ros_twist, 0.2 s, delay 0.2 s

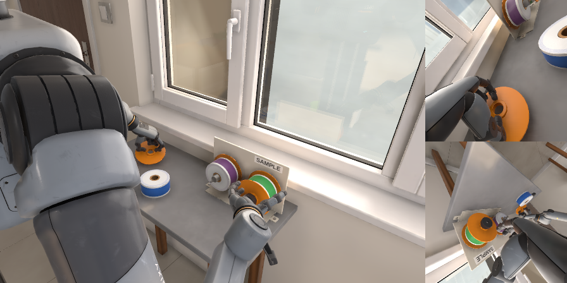R 516 -137 170, 99 16 1, -14 86 -49, 96, tips 17 -20 118, 30 112 119, 6 114 120, -19 113 117. L 511 445 36, 9 14 -99, -88 48 -1, 19, tips 17 -21 108, 26 -70 109, 6 -44 68, -13 -42 60. Camera -1 -519 684, 58 65 -49, 75 -66 2

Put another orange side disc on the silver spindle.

right_twist: {linear: {x: 0.000, y: 0.000, z: 0.000}, angular: {x: 0.00, y: 0.00, z: 0.00}}
right_gripper: {position: 0.096}
right_thumb: {thumb_x: 0.000, thumb_y: 0.000, thumb_z: 0.000}
right_index: {index_x: 0.000, index_y: 0.000, index_z: 0.000}
right_middle: {middle_x: 0.000, middle_y: 0.000, middle_z: 0.000}
right_ring: {ring_x: 0.000, ring_y: 0.000, ring_z: 0.000}
left_twist: {linear: {x: -0.042, y: -0.180, z: 0.118}, angular: {x: 0.66, y: -0.43, z: -0.62}}
left_gripper: {position: 0.004}
left_thumb: {thumb_x: 0.000, thumb_y: 0.000, thumb_z: 0.000}
left_index: {index_x: 0.000, index_y: 0.000, index_z: 0.000}
left_middle: {middle_x: 0.000, middle_y: 0.000, middle_z: 0.000}
left_ring: {ring_x: 0.000, ring_y: 0.000, ring_z: 0.000}
